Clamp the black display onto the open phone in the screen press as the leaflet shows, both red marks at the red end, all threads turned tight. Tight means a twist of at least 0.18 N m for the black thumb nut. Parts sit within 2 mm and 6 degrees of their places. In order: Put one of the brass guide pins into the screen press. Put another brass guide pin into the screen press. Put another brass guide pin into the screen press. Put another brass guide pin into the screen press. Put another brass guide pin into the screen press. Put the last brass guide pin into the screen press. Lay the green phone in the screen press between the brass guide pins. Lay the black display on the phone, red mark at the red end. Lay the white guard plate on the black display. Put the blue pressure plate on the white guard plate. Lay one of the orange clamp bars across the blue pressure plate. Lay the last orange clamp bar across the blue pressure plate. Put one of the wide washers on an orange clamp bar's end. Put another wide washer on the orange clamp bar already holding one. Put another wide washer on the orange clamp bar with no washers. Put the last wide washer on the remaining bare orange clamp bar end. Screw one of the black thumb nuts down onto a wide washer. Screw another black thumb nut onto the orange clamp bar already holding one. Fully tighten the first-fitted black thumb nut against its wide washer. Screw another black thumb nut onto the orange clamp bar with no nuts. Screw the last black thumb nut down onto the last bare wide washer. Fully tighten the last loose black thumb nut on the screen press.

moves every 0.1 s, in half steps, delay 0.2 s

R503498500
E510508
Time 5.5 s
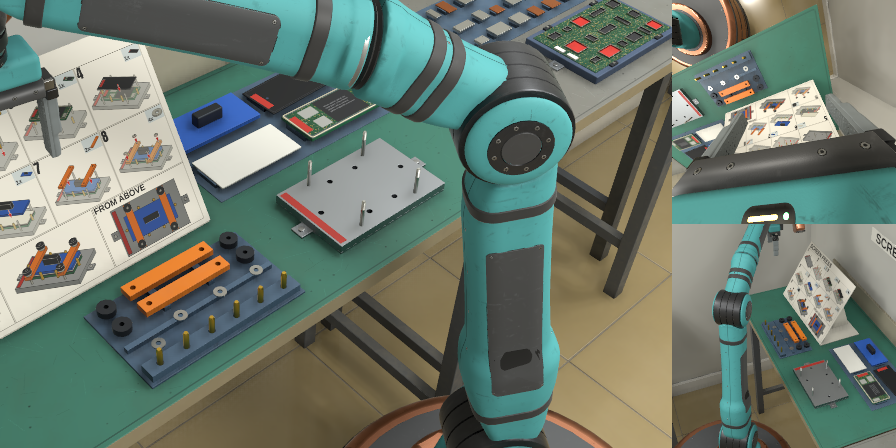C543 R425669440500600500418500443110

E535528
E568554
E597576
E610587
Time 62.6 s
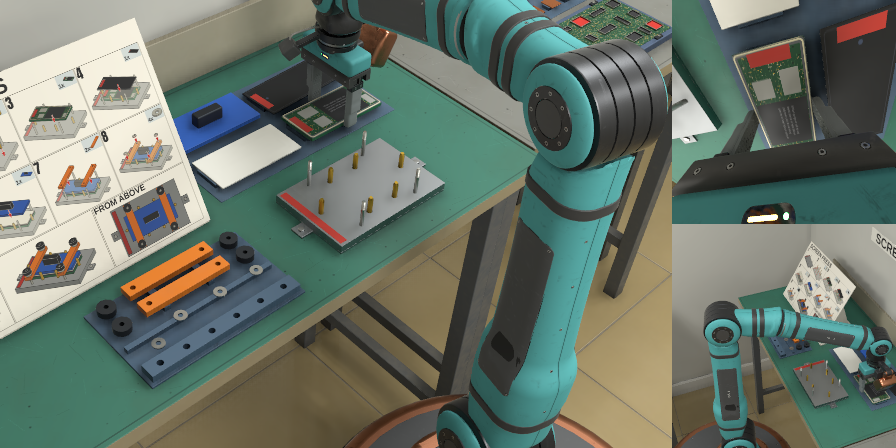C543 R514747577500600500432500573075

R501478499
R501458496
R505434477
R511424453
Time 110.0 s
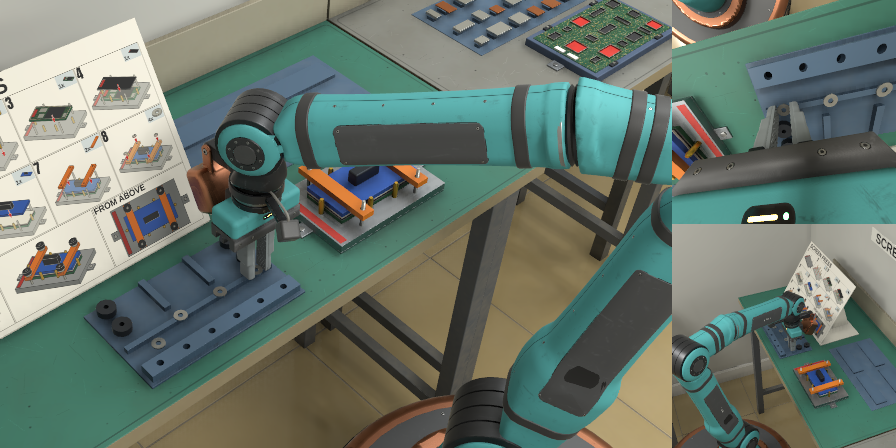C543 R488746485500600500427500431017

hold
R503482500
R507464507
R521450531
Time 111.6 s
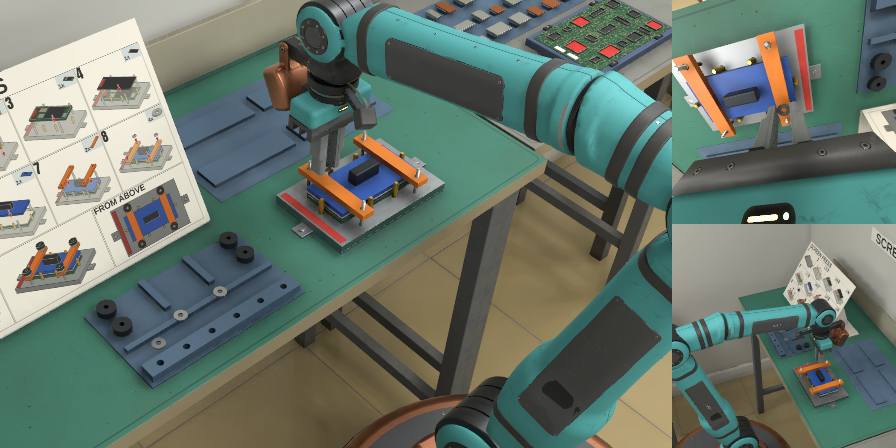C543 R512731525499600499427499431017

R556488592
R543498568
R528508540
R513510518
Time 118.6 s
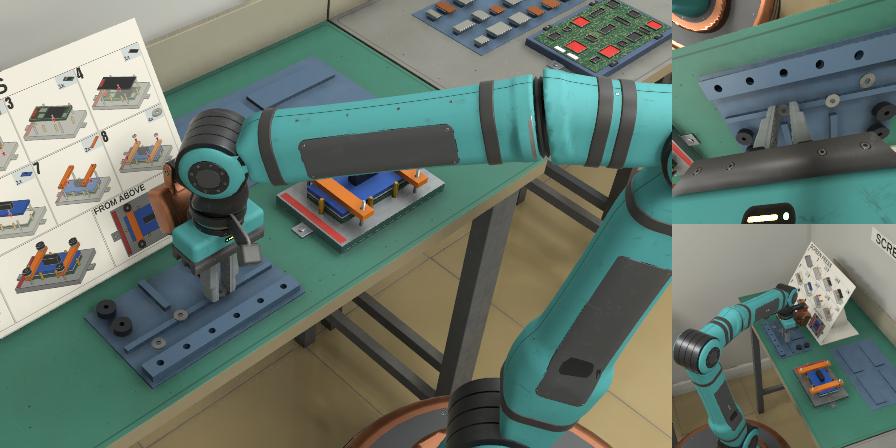C543 R477746474500600500427500431017

R527446520
R553442540
R575444557
R590452568
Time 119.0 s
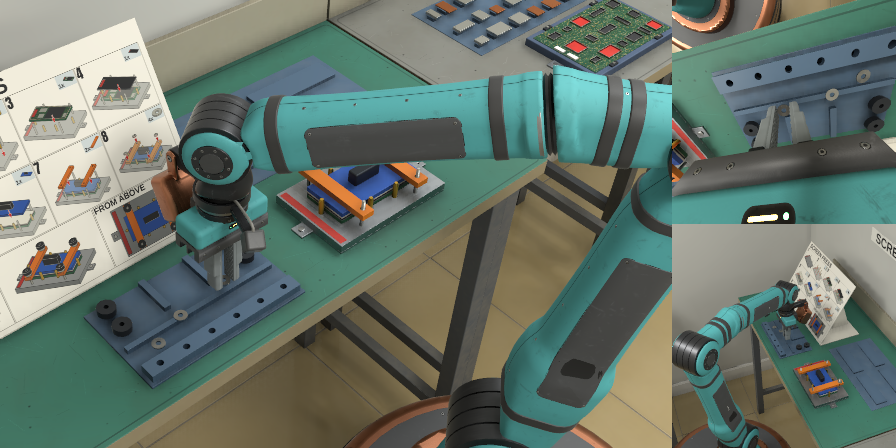C543 R479741476500600500427500431017

R597462575
R601468576
R603474578
R603476578
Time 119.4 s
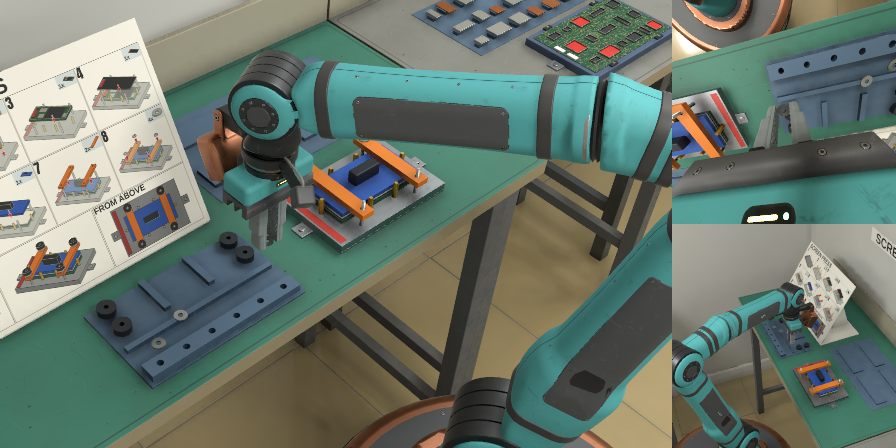C543 R494733487499600499427499431017

R604480579
R604484579
R603488578
R600490578
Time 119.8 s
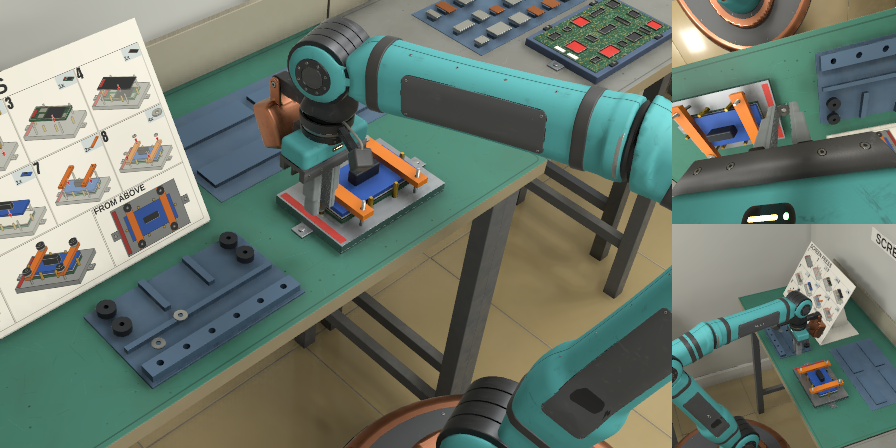C543 R511729500499600499427499431017

R598492576
R598496576
R597500575
R593506574
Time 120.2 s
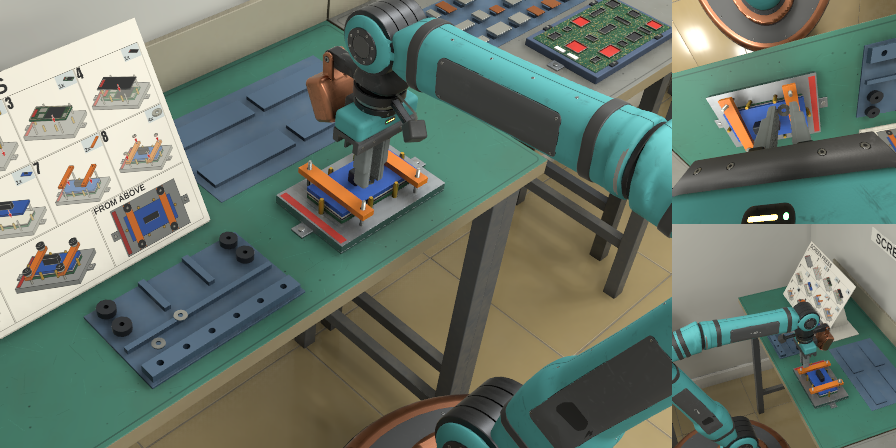C543 R527727513499600499427498431017

R577512562
R558518546
R535516527
hold
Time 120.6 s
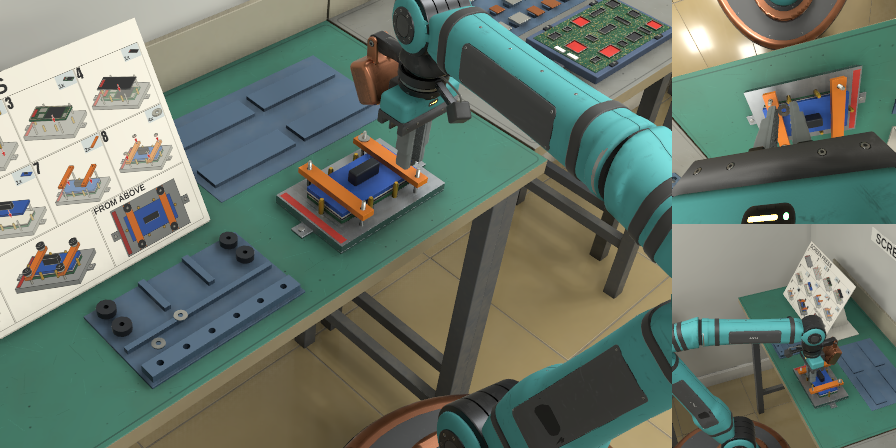C543 R542729525499600500427499432017

hold
R503500500
hold
hold
R500508500
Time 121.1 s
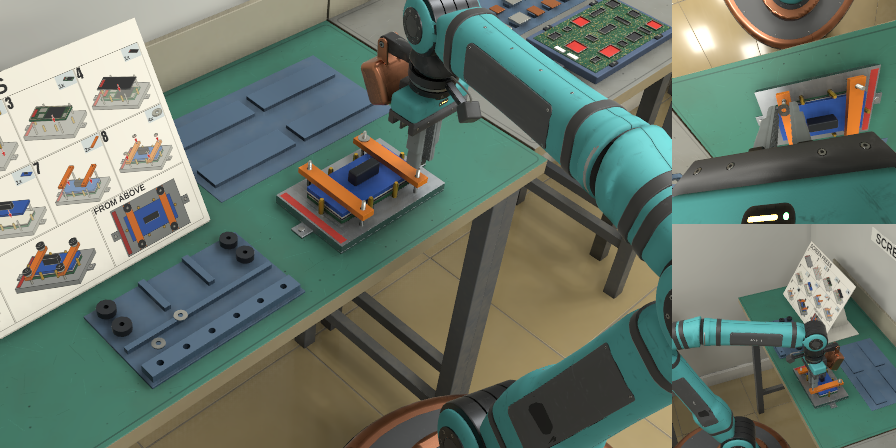C543 R545730527500600500427500431017

R500518500
R500524500
R501522499
R501518499
R501516499
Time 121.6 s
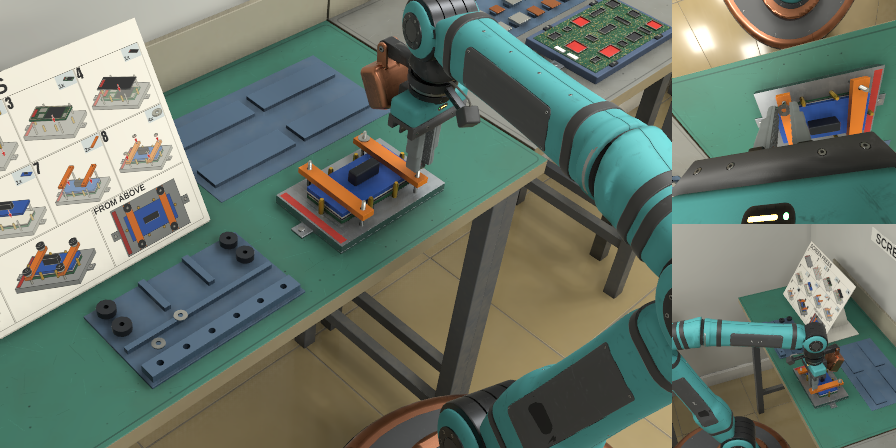C543 R545733528500600500427500431017

R500516500
R500514500
hold
R501504499
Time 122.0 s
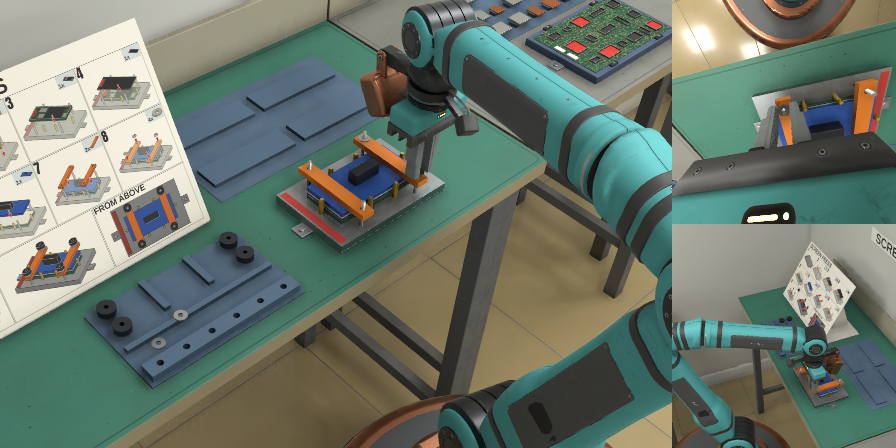C543 R545736528500600500427500431017

hold
hold
hold
R500498500500500500510
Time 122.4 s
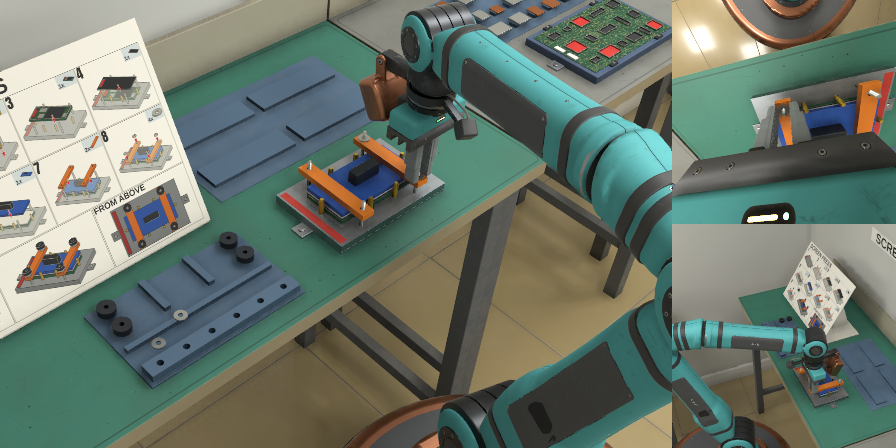C543 R545738527500600500427500431017

R500498500500500500509
hold
hold
hold
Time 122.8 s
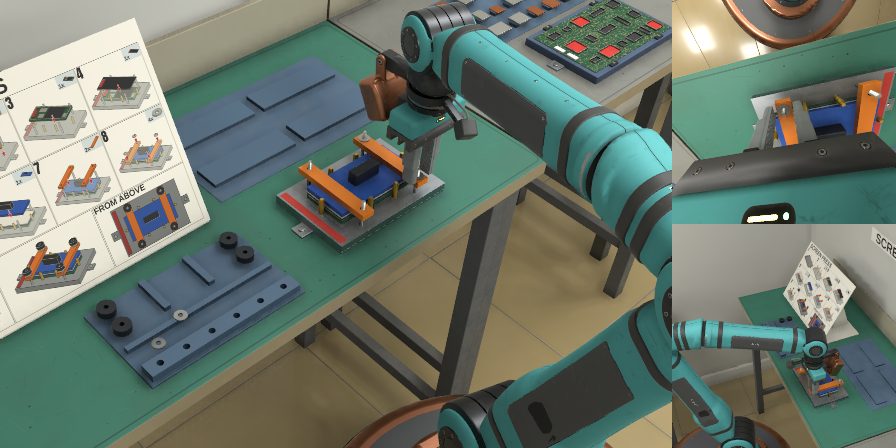C543 R545738528500600500427500431026

hold
R500478497
R496460493
R474452475
R448458456
R425470437
R412480427
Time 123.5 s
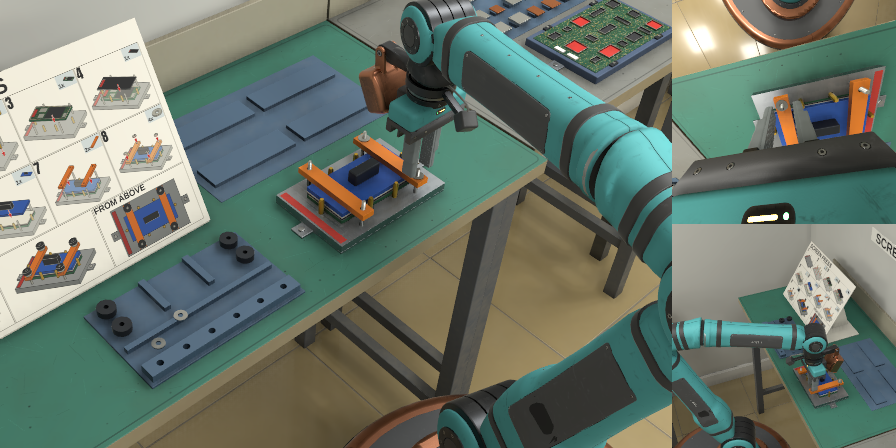C543 R543733526500600500427500432026

R406490422
R403496419
R402500418
R400502416
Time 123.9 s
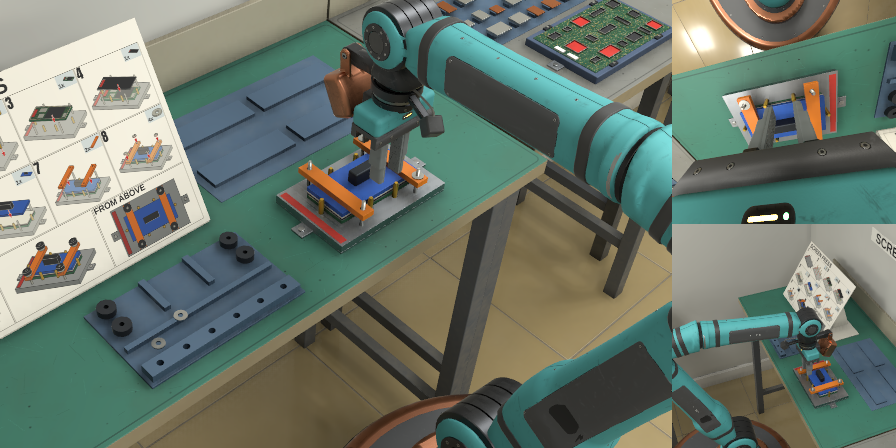C543 R530729515500600501427501431026

R397504416
R396506415
R393510412
R393512410
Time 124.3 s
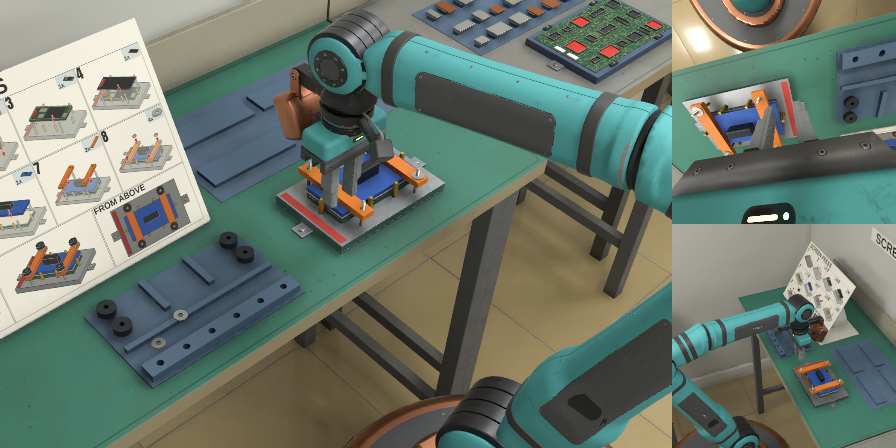C543 R513729502500600501427501431026

R393516409
R394518411
R393520412
R394524411
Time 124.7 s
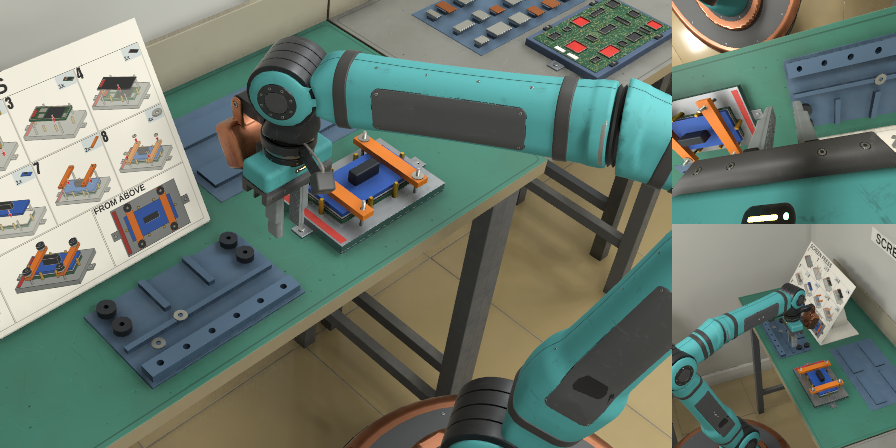C543 R495731487500600501427501431026

R397528414
R402534418
R417538430
R439538448
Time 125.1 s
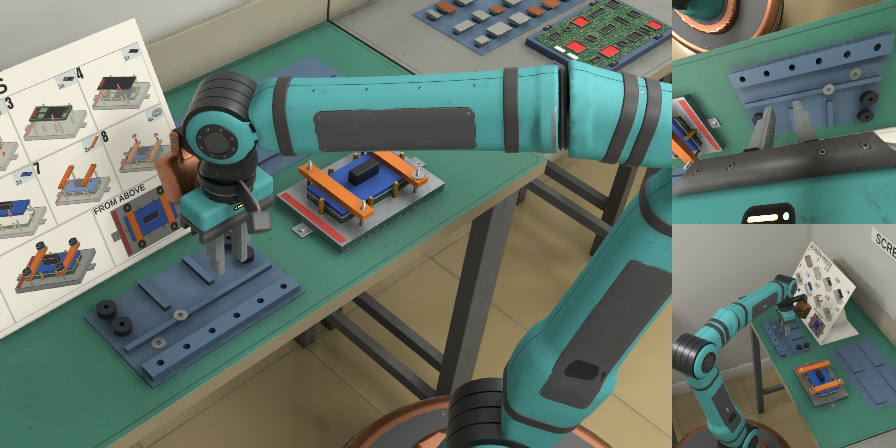C543 R478734473500600501427501431026

R464532468
R483518483
hold
R500500497
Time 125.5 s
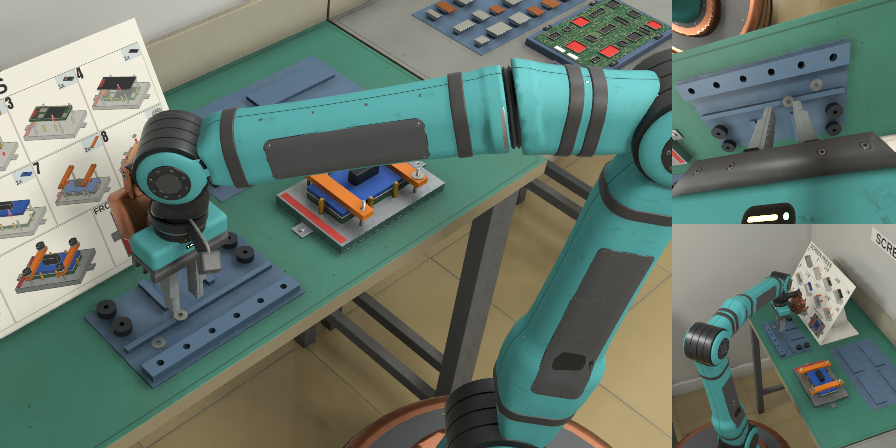C543 R466741463500600500427500431026

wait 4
R503498500
hold
hold
R504510501
R504520501
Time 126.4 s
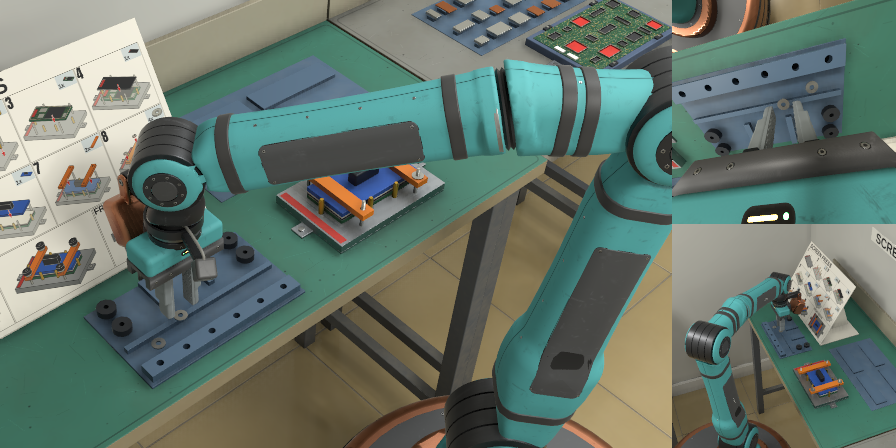C543 R465742463500600500427500431026

R503524500
R503520500
R503512500
hold
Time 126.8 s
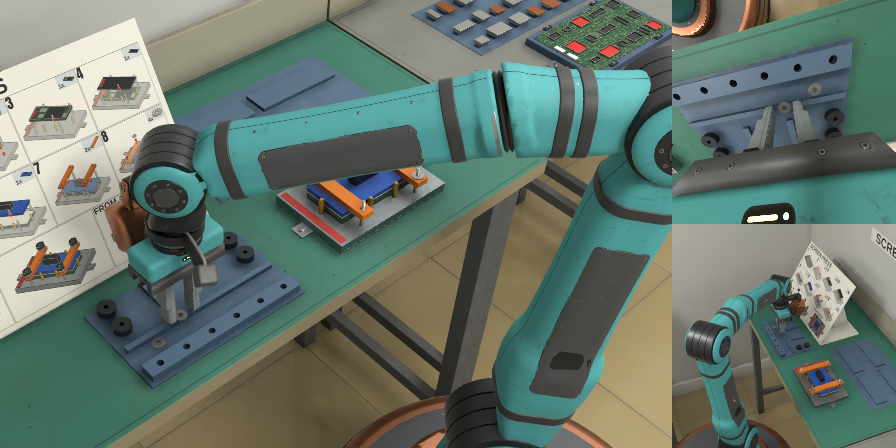C543 R465745463500600500427500431026

R501500499
R501498499500500500487
hold
hold
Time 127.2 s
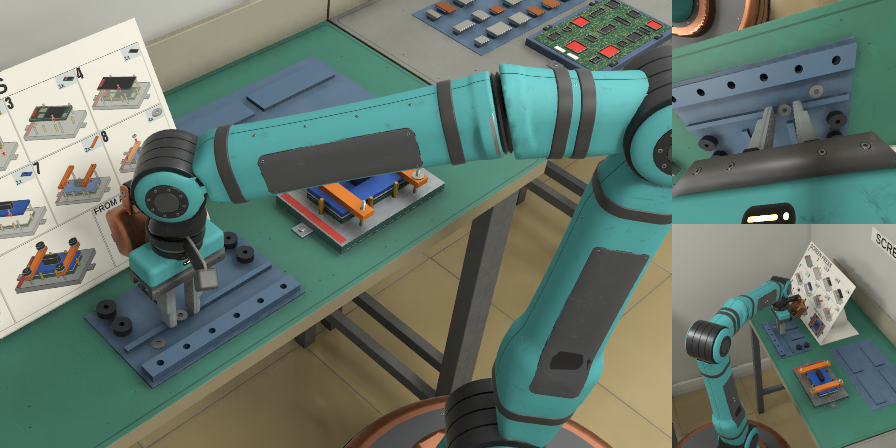C543 R465746463500600500427500431026

hold
hold
R503498500500500500495
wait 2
R503480500
R506460506
R519442529
R537438557
